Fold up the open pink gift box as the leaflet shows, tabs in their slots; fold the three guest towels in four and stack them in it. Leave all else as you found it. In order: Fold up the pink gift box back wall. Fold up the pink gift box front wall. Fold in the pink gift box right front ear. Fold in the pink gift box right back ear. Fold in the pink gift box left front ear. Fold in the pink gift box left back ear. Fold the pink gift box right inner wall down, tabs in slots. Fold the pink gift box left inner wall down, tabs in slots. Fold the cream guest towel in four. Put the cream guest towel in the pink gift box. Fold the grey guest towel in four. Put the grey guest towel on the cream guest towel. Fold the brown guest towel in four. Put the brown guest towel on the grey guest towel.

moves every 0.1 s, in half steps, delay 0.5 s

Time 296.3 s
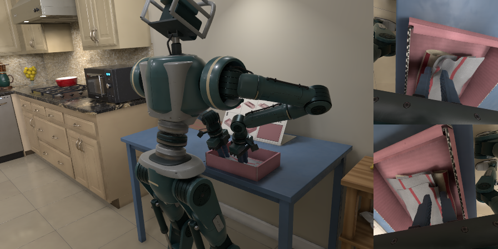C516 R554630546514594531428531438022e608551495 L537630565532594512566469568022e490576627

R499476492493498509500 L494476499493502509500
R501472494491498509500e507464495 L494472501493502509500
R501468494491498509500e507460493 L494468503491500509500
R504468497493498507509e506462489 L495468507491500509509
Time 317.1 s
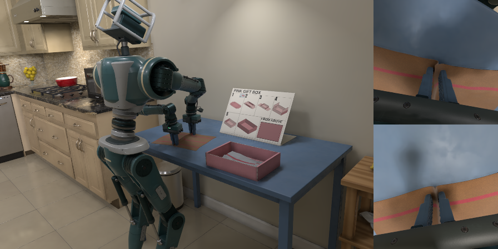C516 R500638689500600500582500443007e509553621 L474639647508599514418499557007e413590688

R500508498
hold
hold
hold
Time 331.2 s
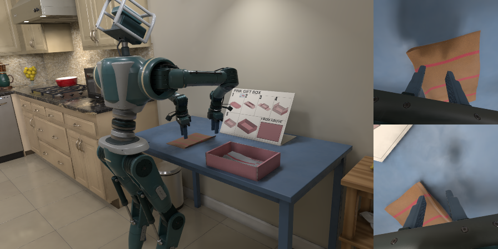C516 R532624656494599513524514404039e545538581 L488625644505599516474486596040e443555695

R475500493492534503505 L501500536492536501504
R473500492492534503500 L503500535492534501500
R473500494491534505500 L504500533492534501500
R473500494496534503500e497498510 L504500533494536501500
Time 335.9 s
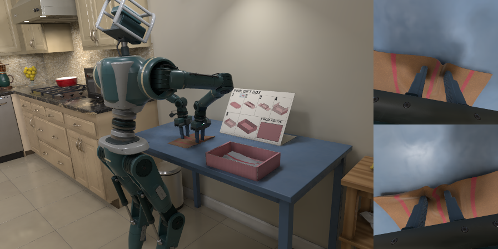C516 R509638653493599508427500431033e540546590 L488638675505600496573499568033e425552709

hold
hold
hold
R504510499498500500494 L500510502500500502494
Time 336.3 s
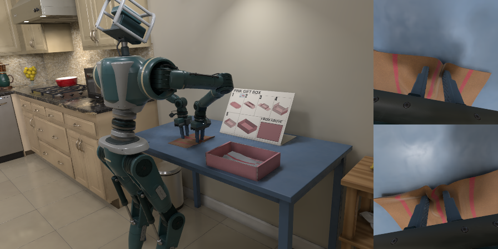C516 R509638653493599508427500432028e540546590 L488638675506600496573499568028e425552709

hold
hold
hold
R502510498500500500495 L497510504500500500495
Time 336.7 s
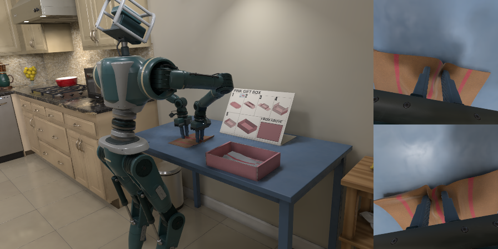C516 R509638653493599508427501432023e540546589 L488638675506600496573498568023e425552709

hold
hold
hold
R504510499500502500493 L498508502500500500494
hold
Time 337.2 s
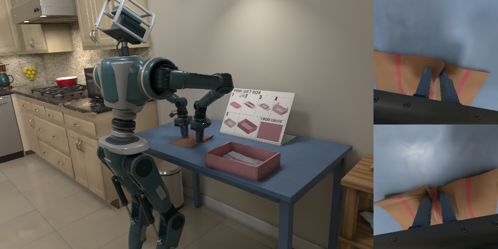C516 R509638653493599508427500432015e540546590 L488638675505600496573499568015e425552709

R504510497
hold
R502510498498500500495 L498508502
hold
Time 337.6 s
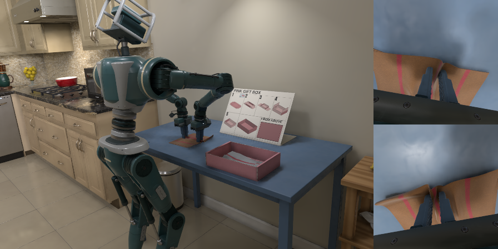C516 R509638653493599508427500432010e540546589 L488638675506600496573499568008e425552709

R503510496
hold
hold
hold
hold
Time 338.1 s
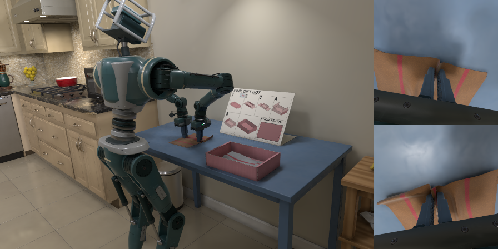C516 R509638653493599508427500432008e540546590 L488638675506600496573498568008e425552709

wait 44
R503508496 L498506502
hold
hold
hold
hold
R503498496 L498496502500498502500
R503488496 L498486502
R500484498500498498500 L502480502500498502495
R498478500 L502476500e504482503
R500468502 L500468498e499476506
R500458502500500502490 L500460500e493474509
R500454500 L500454500e495476507
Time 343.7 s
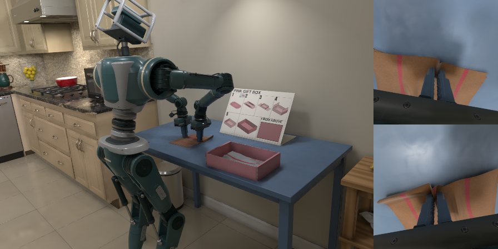C516 R510637653493599508427500432006e541545589 L488638675505600495573499568006e425552709

R500454500 L500454500e495474507
R500454500 L500454500
R500454500 L500454500
R501452496 L499452496
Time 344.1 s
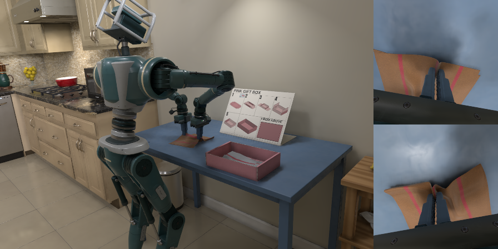C516 R509631653493599508428501431005e542541588 L488631675505600495572500569003e424547710

R501448492 L501448492
R501446490e506464487 L501446490e500484502
R501448490 L501448492e497470504
R501448492 L499448492
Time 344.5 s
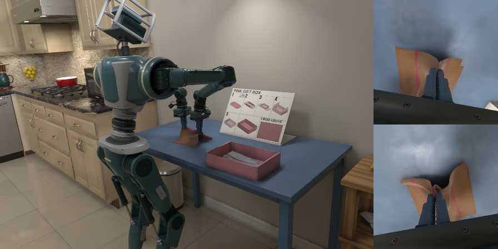C516 R509621653493599508428500431004e543536586 L488621675505600495572500569003e423542712

R501450492 L501450492
R501470494 L501470494
R500490498 L500490498
hold
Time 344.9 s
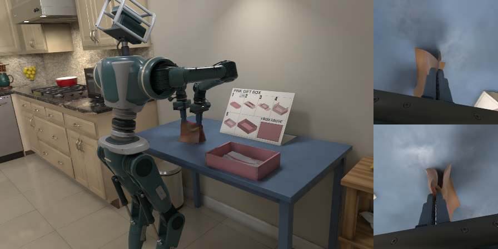C516 R510609651493599508428500431004e544528583 L488610674505600495572500569003e423537712

hold
hold
hold
hold
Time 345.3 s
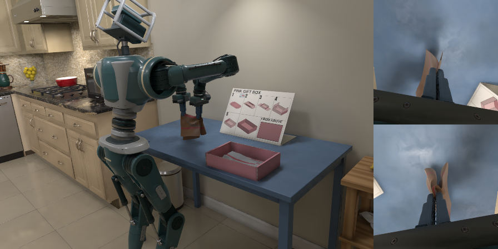C516 R510601650493599508428500431004e545525581 L488602672505600495572500569003e423533713

hold
hold
hold
hold
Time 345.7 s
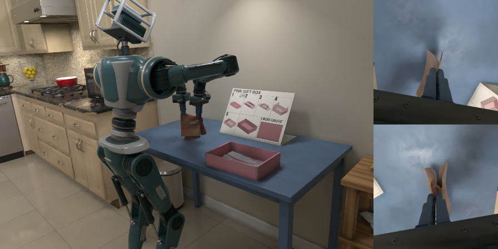C516 R510601650493599508428500431004e545525581 L488602672505600495572500569003e423533713

hold
hold
hold
hold
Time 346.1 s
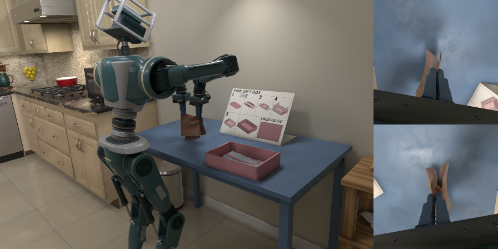C516 R510601650493599508428500431004e545525581 L488602672505600495572500569003e423533713

hold
hold
hold
hold
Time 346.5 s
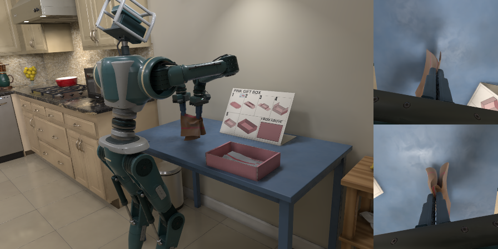C516 R510601650493599508428500431004e545525581 L488602672505600495572500569003e423533713

hold
hold
hold
hold
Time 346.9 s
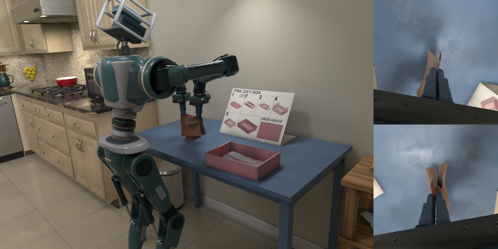C516 R510601650493599508428500431004e545525581 L488602672505600495572500569003e423533713

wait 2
R498486498 L503496494491502493500
R499470496498500498500 L507492491482502483500
R499462496 L506490489478500481500
R497464496 L506490487476500481500
R499464494 L508490485477500479500
R499464496498502500500 L508490483479500479500
R499464496 L508488483478500481500
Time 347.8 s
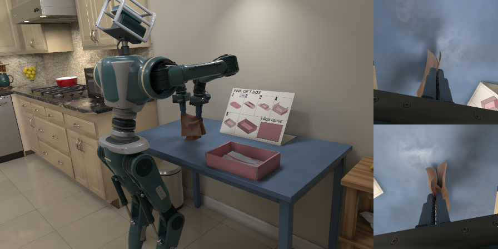C516 R510599650493599508428500431004e545523580 L489601672508599491573500568003e419534714

R497464496498500498500 L508488483478500481500
R499464494e497476496 L510486483478500481500e469516506
R499464496e495474495 L511486481478500481500e471514504
R499464496498500500500 L511484479479500479500
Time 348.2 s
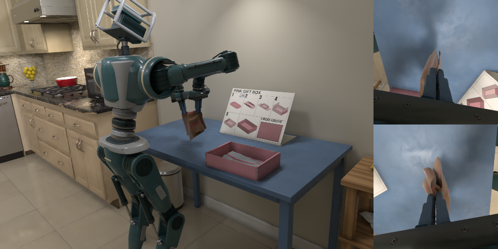C516 R509591649494600507427500431004e545520579 L490599669523594475573500568003e411538716

R497464496 L513482480479500479500
R499464496498500500500 L513482480478500481500
R499466494 L513482478476500481500
R499470496 L515488478476500481500
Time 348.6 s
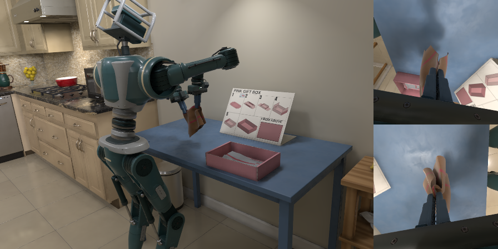C516 R509583648495600506427500432004e544515578 L492596665536585461573500568003e404542717

R498480498498500498500 L515494480478500481500
R500490500 L517502480478500481500
R500496500 L517508482480498481518
L510508489487498488500
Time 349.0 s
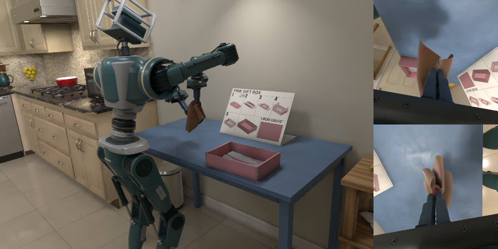C516 R508576646495600505427500432004e543511576 L495593661548571449573500568003e399547717

L504502497495500495500
L500500500
L500500500500500500519
hold
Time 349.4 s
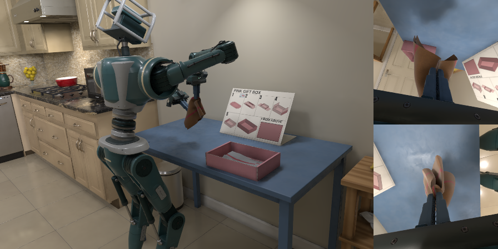C516 R508572646496600504427500432004e543510576 L499592656558553438573500568004e397556715

L500500500
hold
L498500502500500500514
L493494507498500498500
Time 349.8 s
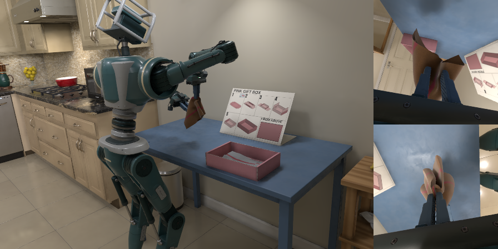C516 R508572646496600504427500432004e543510576 L499593655559550437573500568029e397558714

L486490514497500496519
L483488520497500496500e476496501
L481488520494500497518e469494502
L483486518495500495500
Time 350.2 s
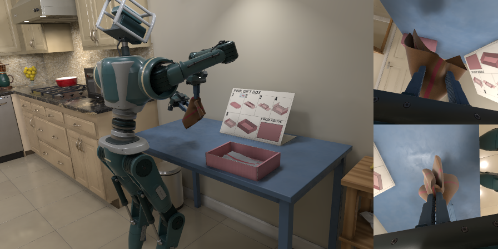C516 R508572646496600504427500432004e543510576 L499593655559550437573500568044e396558714

L484488516497500496500
L490492511
hold
hold
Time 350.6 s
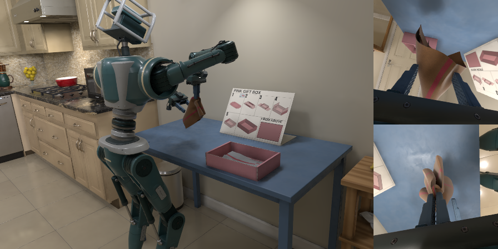C516 R508572646496600504427500432004e543510576 L496590659561546435573500568076e391557714

hold
hold
hold
hold
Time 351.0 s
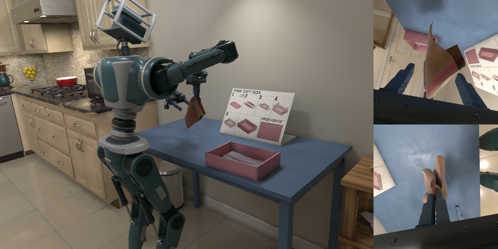C516 R508572646496600504427500432004e543510576 L494588661561544435573500568080e387557714

hold
hold
hold
hold
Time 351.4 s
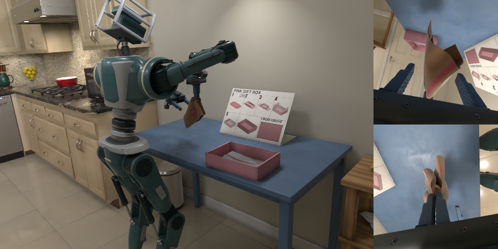C516 R508572646496600504427500432004e543510576 L494589661561544435573500568080e387557714

hold
hold
hold
hold
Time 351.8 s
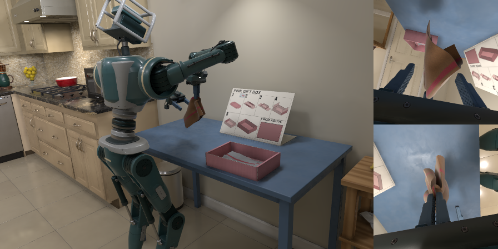C516 R508572646496600504427500432004e543510576 L494589661561544435573500568080e387557714

hold
hold
hold
hold
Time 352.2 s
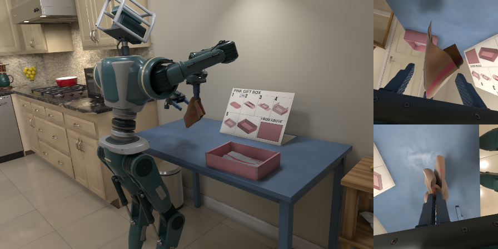C516 R508572646496600504427500432004e543510576 L494589661561544435573500568080e388557714

hold
hold
hold
hold
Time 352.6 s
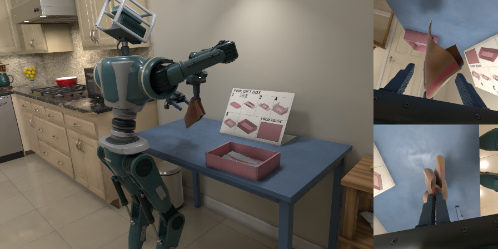C516 R508572646496600504427500432004e543510576 L494589661561544435573500568080e388557714

hold
hold
hold
hold
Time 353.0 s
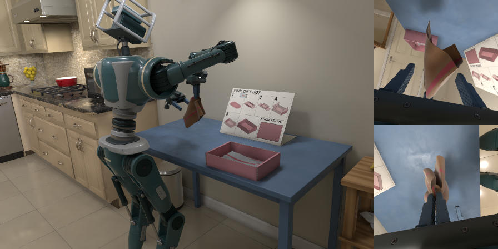C516 R508572646496600504427500432004e543510576 L494589661561544435573500568080e388557714

hold
hold
hold
R500500500500488500500 L496498503498500500503
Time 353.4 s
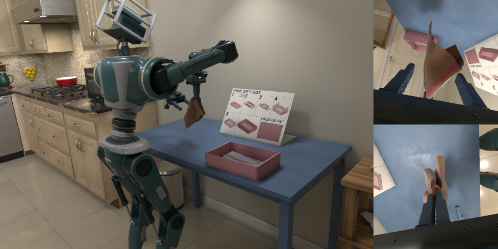C516 R508572646496600504427500432004e543510576 L494589661561544435573500568080e388557714

R500500500500478500500 L493494507496500497507
R500500500500472500500 L491492507
R500500500500472500500 L491492507498500498503
R500500500500472500500 L491494507498500498500
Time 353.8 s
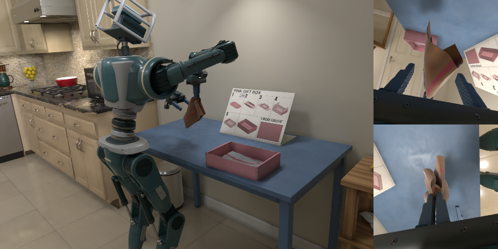C516 R508572646496600504428500431004e543510576 L494589661561544435573500568080e388557714

R500500500500472500500 L493494507496500497500
R500500500500470500500
R500500500500470500500e497498506
R500500500500472500500
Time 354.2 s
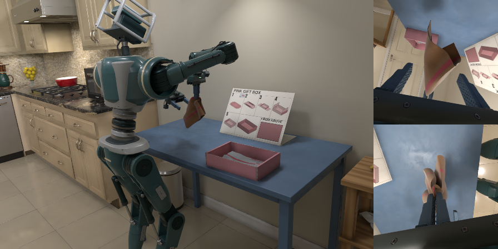C516 R508572646496600503441500419004e543511577 L492587663562542434573500568090e385558714

R500500500500472500500 L498500500
R500500500500472500500
R500500500500472500500
R500500500500472500500
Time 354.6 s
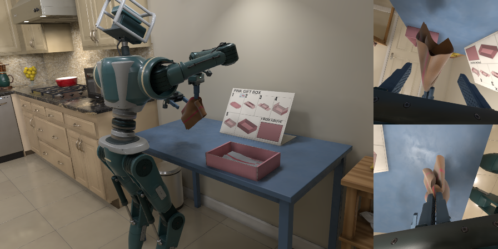C516 R508572646495600502460500408004e543512577 L491586664563541433573500568090e383558713

R500500500500472500500
R500500500500472500500
R500500500500472500500
R500500500500472500500
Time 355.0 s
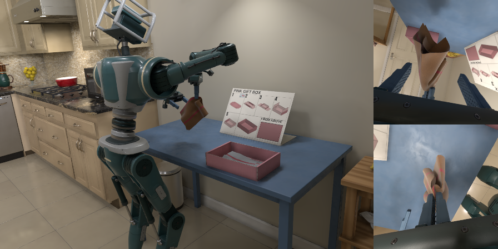C516 R508572646495600501480500402004e543513578 L491586664563541433573500568090e383558713

R500500500500472500500e497498506
hold
R500500500500494500500
hold
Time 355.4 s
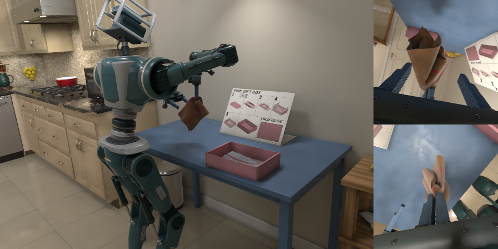C516 R508572646495600500501500400004e544514578 L491586664563541433573500568090e383558713

hold
hold
hold
hold
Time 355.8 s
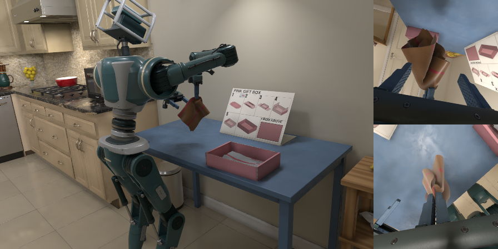C516 R508572646495600499514500401004e543514578 L491586664563541433573500568090e383558713

hold
hold
hold
hold
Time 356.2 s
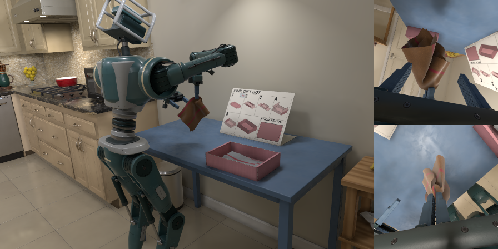C516 R508572646495600499514500401004e543514578 L491586664563541433573500568090e383558713

hold
R500500500500502500500 L500500500502500502500
R500500500500506500500 L500500502502500502497
R500500500500510500500 L500500502502500502500
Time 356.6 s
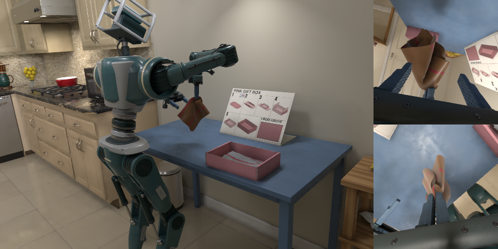C516 R508572646495600499514500401004e543514578 L491586664563541433573500568090e383558713

R500500500500512500500 L498500502504500503500
R500498500500516500500
R500498500500520500500 L498500502502500502500
R500500500500524500500 L498500502502500502500
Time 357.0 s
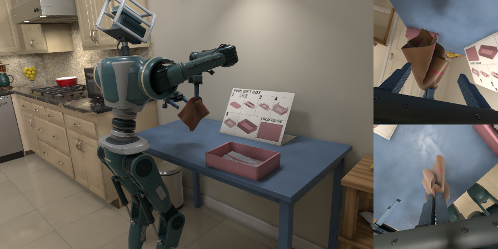C516 R508572646495600500512500401004e543514578 L491586664562542434573500568090e383557714

R500500500500526500500 L498500502504500503500
R500500500500528500500 L498500502504500503500
R500500500500530500500 L500500502504500503500
R500500500500532500500e498490498
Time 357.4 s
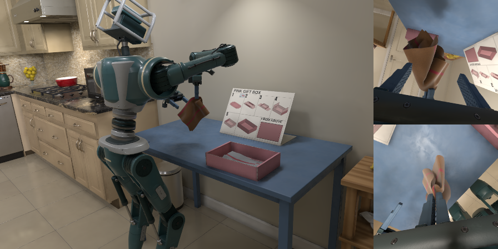C516 R508572646495600500500500400004e543514578 L490586664562544434573500568087e383556714

R500500500500532500500 L498500500502502502497
R500500500500532500500 L498500502502500502500
R500500500500532500500 L498500502504500503496
R500500500500532500500 L498500502504500503500
